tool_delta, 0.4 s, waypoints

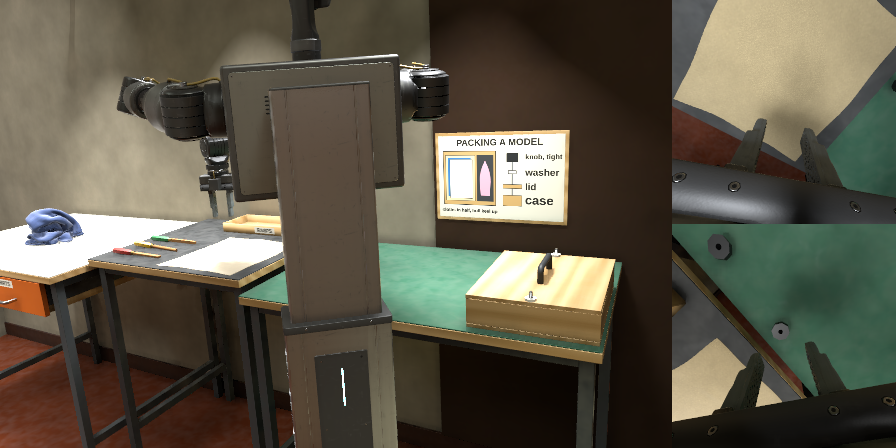R -106 398 1710, 0 100 -1, 59 -1 -81, 48. L -376 342 1681, 0 100 0, 98 0 -19, 40. Base. Camera 535, -2 23 97, 100 7 0

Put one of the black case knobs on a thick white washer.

R492492620501500497500 L500500500 B500500500
